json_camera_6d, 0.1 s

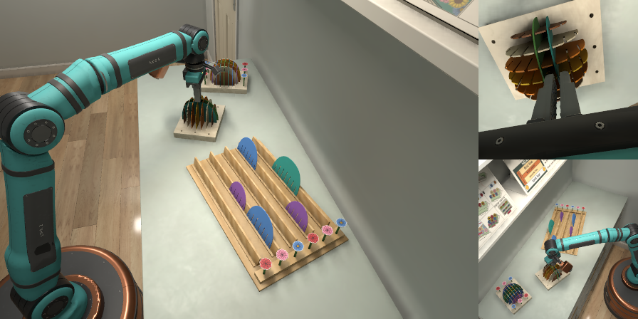R -158 -238 1148, -3 71 70, -16 69 -71, 7. Base. Camera 792, 2 -70 -71
{"arm": {"position": [-0.158, -0.238, 1.148], "rotation": [0.987, 0.128, -0.094, -0.157, 0.691, -0.705], "gripper": 0.007}, "base": [0.000, 0.000, 0.000]}

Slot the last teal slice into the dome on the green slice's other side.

{"arm": {"position": [-0.130, -0.239, 1.111], "rotation": [0.972, 0.183, -0.148, -0.233, 0.672, -0.702], "gripper": 0.035}, "base": [0.000, 0.000, 0.000]}
